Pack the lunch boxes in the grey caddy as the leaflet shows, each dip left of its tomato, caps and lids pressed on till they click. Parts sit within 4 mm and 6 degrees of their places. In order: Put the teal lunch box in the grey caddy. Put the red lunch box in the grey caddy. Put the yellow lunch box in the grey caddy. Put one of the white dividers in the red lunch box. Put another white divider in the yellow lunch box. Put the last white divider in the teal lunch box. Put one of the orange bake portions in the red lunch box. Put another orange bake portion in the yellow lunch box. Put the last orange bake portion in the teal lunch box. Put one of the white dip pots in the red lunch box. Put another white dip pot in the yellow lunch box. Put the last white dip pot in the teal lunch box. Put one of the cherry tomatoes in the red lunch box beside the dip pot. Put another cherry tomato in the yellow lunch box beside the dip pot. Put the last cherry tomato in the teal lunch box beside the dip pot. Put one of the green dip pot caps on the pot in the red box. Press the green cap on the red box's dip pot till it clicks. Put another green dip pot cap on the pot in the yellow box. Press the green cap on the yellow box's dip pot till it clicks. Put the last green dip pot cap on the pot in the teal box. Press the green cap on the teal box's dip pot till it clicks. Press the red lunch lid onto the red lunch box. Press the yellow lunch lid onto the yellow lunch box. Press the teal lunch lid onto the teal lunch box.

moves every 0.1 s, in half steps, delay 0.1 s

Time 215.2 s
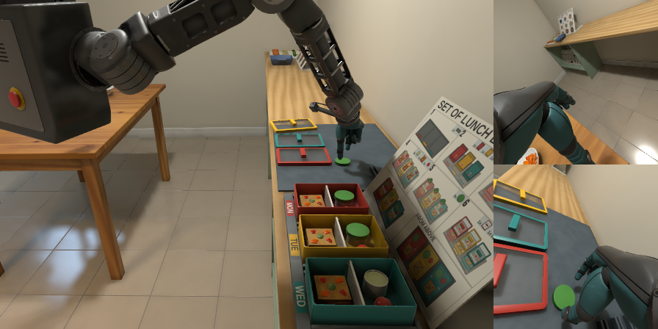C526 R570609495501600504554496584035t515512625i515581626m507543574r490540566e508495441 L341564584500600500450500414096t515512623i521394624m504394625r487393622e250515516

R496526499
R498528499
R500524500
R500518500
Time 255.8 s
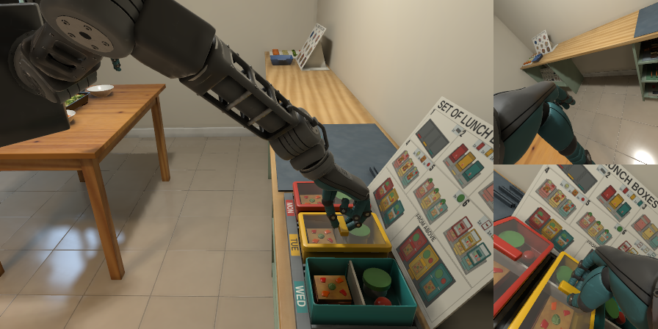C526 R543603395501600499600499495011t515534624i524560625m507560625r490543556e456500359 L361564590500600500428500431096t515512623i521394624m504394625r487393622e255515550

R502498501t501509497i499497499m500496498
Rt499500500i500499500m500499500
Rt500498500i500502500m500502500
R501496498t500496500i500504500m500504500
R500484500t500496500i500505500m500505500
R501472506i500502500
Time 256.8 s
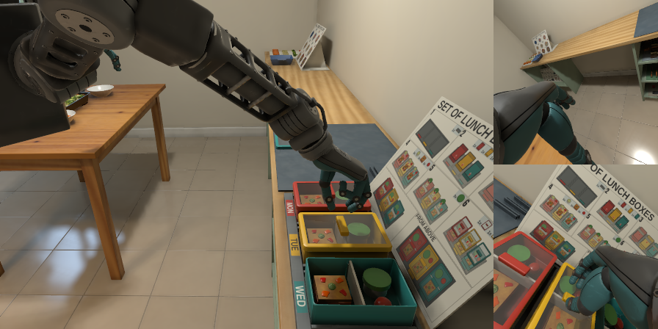C526 R543596403501600499600499495023t514528624i524565625m507566626r490541560e456498359 L361564590500600500428500431096t515512623i521394624m504394625r487393622e255515550

R498498607r500500504
R499500610i500501501
R499502610500498500500
R499502610
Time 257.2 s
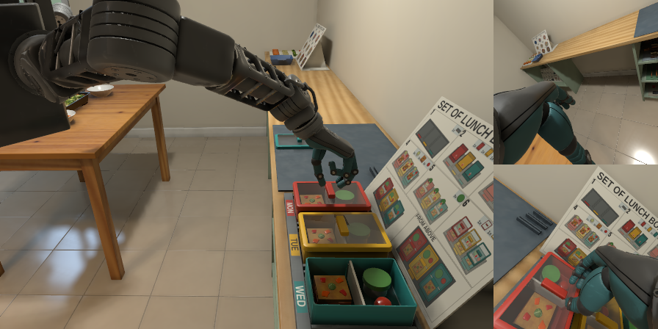C526 R543595423500600499600500495023t515528624i524566625m507566626r490540565e463510361 L361564590500600500428500431096t515512623i521394624m504394625r487393622e255515550

R497500608
R497500608
R498502607
R499502610
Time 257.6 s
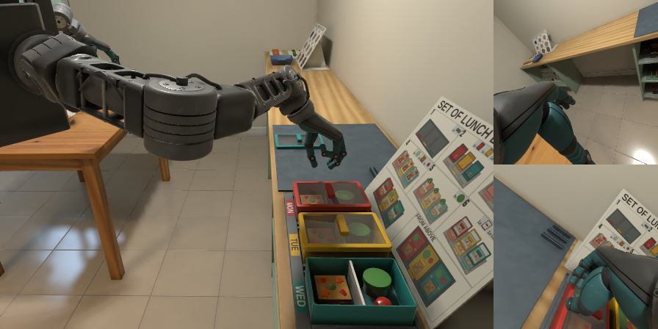C526 R543595449500600499600500496024t515528624i524566626m507566626r490540566e472539368 L361564590500600500428500431096t515512623i521394624m504394625r487393622e255515550

R497502611501500498500
R497500611
R496500610
R496500610
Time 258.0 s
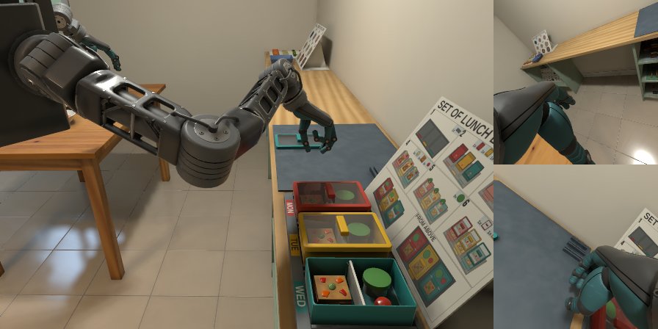C526 R543596472500600500600500496024t515528624i524566626m507566626r490540566e478561388 L361564590500600500428500431096t515512623i521394624m504394625r487393622e255515550

R497502608
R497502608
R497500608
R497500608
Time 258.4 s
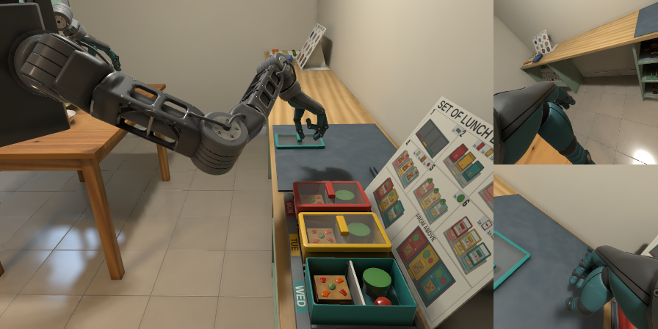C526 R542596496500600500600500496024t515528624i524566626m507566626r490540566e481567412 L361564590500600500428500431096t515512623i521394624m504394625r487393622e255515550

R498502607
R498506607
R497512606
R496520600503500500500
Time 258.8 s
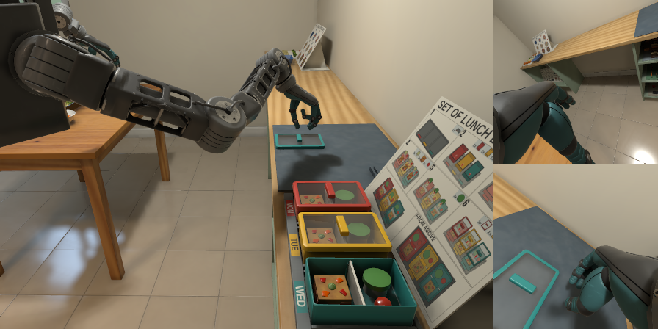C526 R542597519499600500600501496024t515528624i524566626m507566626r490540566e480566435 L361564590500600500428500431096t515512623i521394624m504394625r487393622e255515550

R497532583
R499540561
R501538540
R500532523
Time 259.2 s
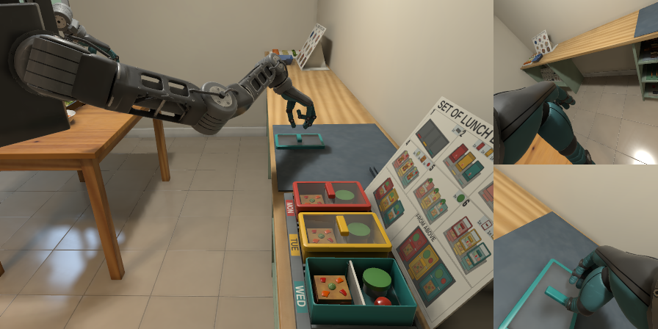C526 R541604535499600500600501496024t515528624i524566626m507566626r490540566e475562454 L361564590500600500428500431096t515512623i521394624m504394625r487393622e255515550

R500518510
hold
hold
hold
hold
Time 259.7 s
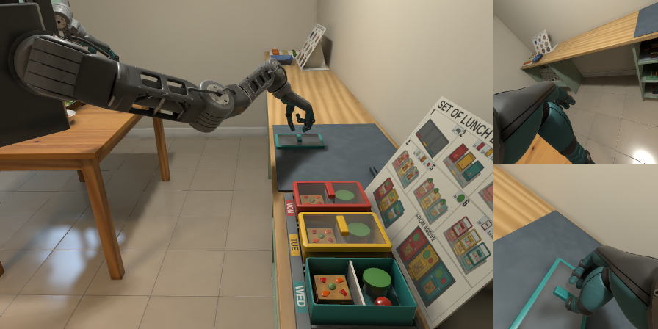C526 R541607537499600501600501496024t515528624i524566626m507566626r490540566e473562458 L361564590500600500428500431096t515512623i521394624m504394625r487393622e255515550

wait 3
R501510498t500499500i500501500m499501500
R503520497
R503528497t500499500
R501528498e500502500
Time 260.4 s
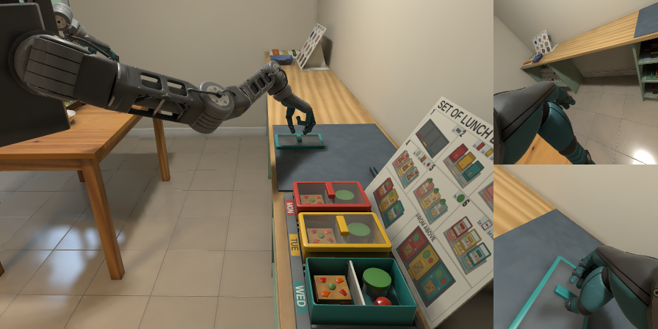C526 R542610537499600501600501496025t515527624i524567626m506567626r490540566e472563457 L361564590500600500428500431096t515512623i521394624m504394625r487393622e255515550

R500524500
R500516500
R500510500
hold
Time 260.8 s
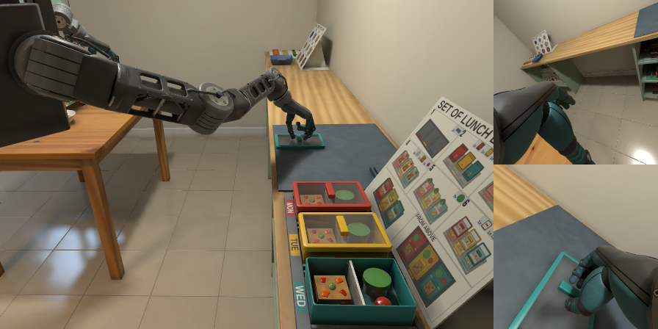C526 R542614537499600501600501496025t515527624i524567626m506567626r490540566e472563458 L361564590500600500428500431096t515512623i521394624m504394625r487393622e255515550

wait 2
Ri500500499
hold
R498502499
hold
Rt500499500
R500502500
Rm501500500
Rt500505500i500497501m500495500
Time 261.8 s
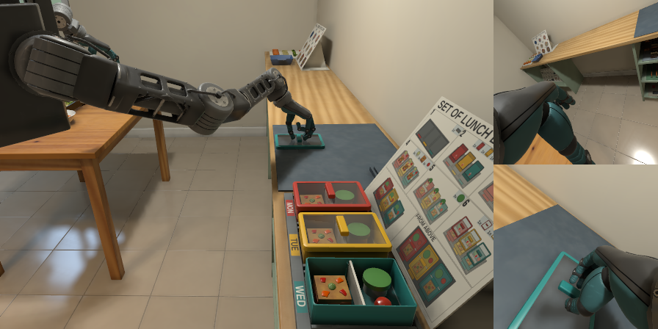C526 R542615537499600501600501496026t515526624i524567625m506567625r490540566e472564457 L361564590500600500428500431096t515512623i521394624m504394625r487393622e255515550

hold
Ri500495500m500494500
Rt500505500i500493500m500499500
Rt500504500
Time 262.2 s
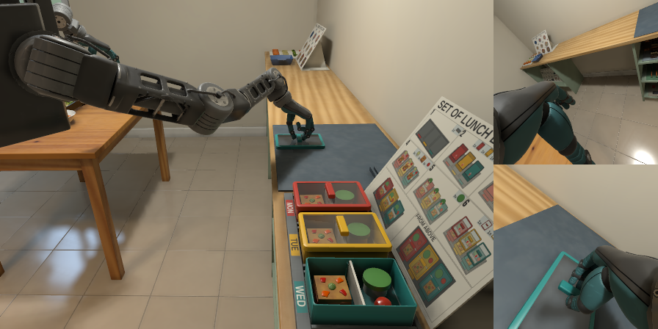C526 R542614537499600501600501496017t515530624i524563626m506562626r490540566e472563458 L361564590500600500428500431096t515512623i521394624m504394625r487393622e255515550

Rt500505500i500499500
Rt500501499i500497499m500499499
Rt501507497i499494498m500495498
Rt501513496i498490497m500493497r500500497
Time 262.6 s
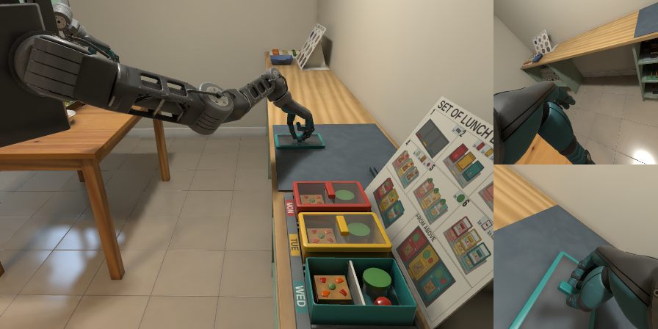C526 R542614537499600501600501496014t515532625i524561626m506562625r490540566e472563458 L361564590500600500428500431096t515512623i521394624m504394625r487393622e255515550

Rt502518494i498490496m500492497
R500492500i498491497r500500497
R500476500r500500497
R501452498
